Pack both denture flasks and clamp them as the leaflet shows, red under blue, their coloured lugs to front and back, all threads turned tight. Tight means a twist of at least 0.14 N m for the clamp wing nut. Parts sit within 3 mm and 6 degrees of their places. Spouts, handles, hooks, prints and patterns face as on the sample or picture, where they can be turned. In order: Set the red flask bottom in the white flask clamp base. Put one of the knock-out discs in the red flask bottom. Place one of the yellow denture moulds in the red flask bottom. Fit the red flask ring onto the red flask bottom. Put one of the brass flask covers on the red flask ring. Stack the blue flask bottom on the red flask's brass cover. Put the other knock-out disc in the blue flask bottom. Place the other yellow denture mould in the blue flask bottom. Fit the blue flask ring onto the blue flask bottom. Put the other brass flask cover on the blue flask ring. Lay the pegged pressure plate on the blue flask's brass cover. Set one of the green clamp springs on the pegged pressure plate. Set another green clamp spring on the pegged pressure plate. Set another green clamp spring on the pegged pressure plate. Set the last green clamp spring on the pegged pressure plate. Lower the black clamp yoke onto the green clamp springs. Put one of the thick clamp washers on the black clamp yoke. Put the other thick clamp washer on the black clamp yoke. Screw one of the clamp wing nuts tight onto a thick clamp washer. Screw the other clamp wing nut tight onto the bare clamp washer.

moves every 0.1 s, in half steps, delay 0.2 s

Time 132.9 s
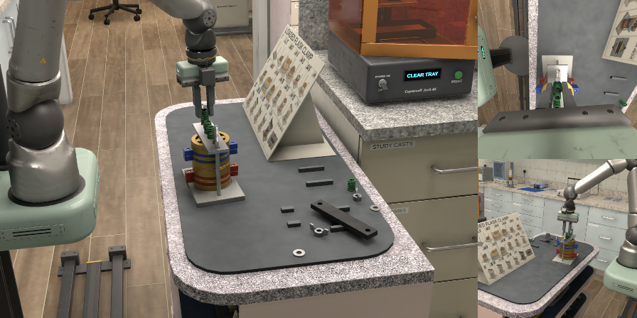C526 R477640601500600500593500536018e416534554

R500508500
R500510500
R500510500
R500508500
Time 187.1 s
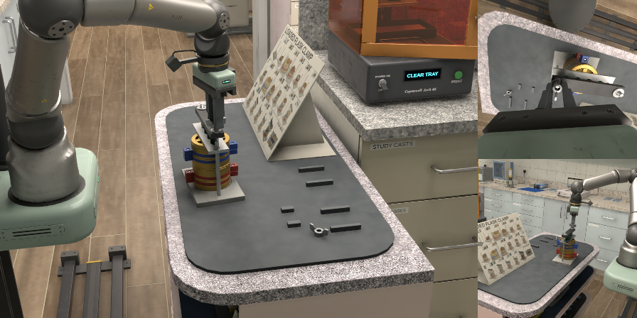C526 R484635573500600500451500587018e424554509

R500500498500606500500
R500500498500606500500
R500500498500606500500
R500500498500608500500e471456581
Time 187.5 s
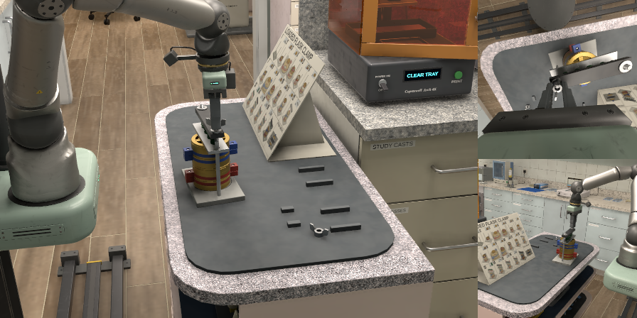C526 R484635573500600500512500599018e417544521

R500500498500608500500
R500500498500606500500
R500500498500606500500
R500500498498606500500
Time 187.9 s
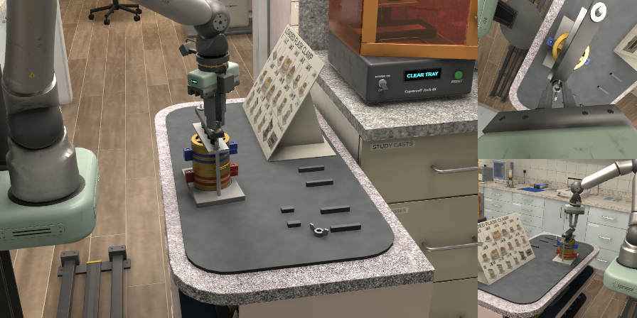C526 R484635573500600501581499559018e411536538

R500500498498606500500
R500500498500606500500
R500500498500606500500
R500500498498606502500
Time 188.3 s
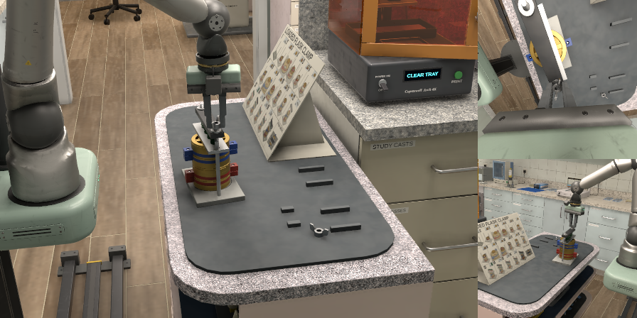C526 R484635573500600500598500482018e408532551

R500500498500606502500
R500500498500606500500
R500500498500606500500
R500500498500604500500
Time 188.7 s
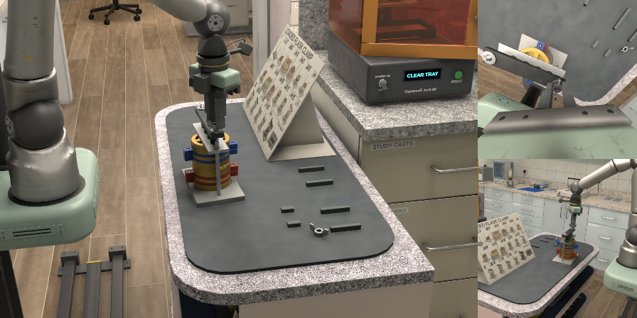C526 R484635573500600500554500416017e408532555

R500500498500606500500
R500500498500606500500
R500500498500606500500
R500500498500606500500
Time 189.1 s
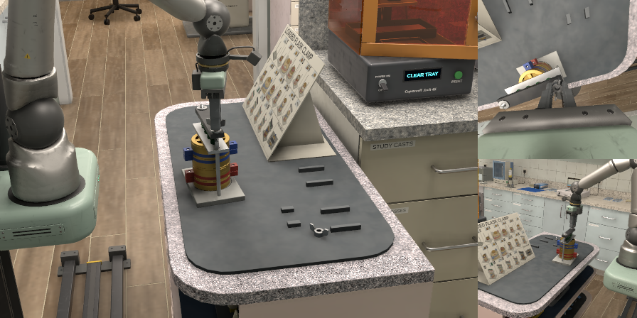C526 R484635573500600500476500403017e407531558

R500500498500606500500e500502498
R500500498500606500500
R500500498500606500500
R500500498500606500500
